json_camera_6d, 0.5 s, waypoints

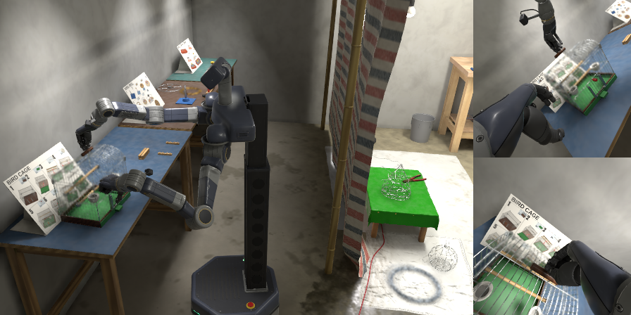R -698 -47 1952, -4 88 47, -96 -16 21, 0, tips 15 51 122, 23 54 126, 4 51 124, -13 51 122, -28 53 109. L -514 153 1730, -32 69 65, 72 62 -31, 57, tips 14 -11 124, 24 -83 125, 7 -82 125, -10 -41 66, -21 -39 60. Base. Camera 1185, -1 -89 -46
{"right": {"position": [-0.698, -0.047, 1.952], "rotation": [-0.263, 0.448, -0.855, -0.964, -0.161, 0.212], "gripper": 0.000, "thumb": [0.015, 0.051, 0.122], "index": [0.023, 0.054, 0.126], "middle": [0.004, 0.051, 0.124], "ring": [-0.013, 0.051, 0.122], "little": [-0.028, 0.053, 0.109]}, "left": {"position": [-0.514, 0.153, 1.730], "rotation": [0.614, -0.367, 0.699, 0.721, 0.622, -0.307], "gripper": 0.057, "thumb": [0.014, -0.011, 0.124], "index": [0.024, -0.083, 0.125], "middle": [0.007, -0.082, 0.125], "ring": [-0.010, -0.041, 0.066], "little": [-0.021, -0.039, 0.060]}, "base": [0.000, 0.000, 0.000]}

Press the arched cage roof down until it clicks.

{"right": {"position": [-0.696, -0.053, 1.949], "rotation": [-0.255, 0.447, -0.857, -0.966, -0.160, 0.204], "gripper": 0.025, "thumb": [0.015, 0.027, 0.124], "index": [0.021, 0.067, 0.125], "middle": [0.004, 0.067, 0.125], "ring": [-0.012, 0.065, 0.122], "little": [-0.028, 0.066, 0.110]}, "left": {"position": [-0.513, 0.152, 1.730], "rotation": [0.617, -0.365, 0.697, 0.723, 0.612, -0.320], "gripper": 0.057, "thumb": [0.015, -0.010, 0.124], "index": [0.024, -0.083, 0.125], "middle": [0.007, -0.083, 0.125], "ring": [-0.010, -0.041, 0.065], "little": [-0.021, -0.039, 0.060]}, "base": [0.000, 0.000, 0.000]}
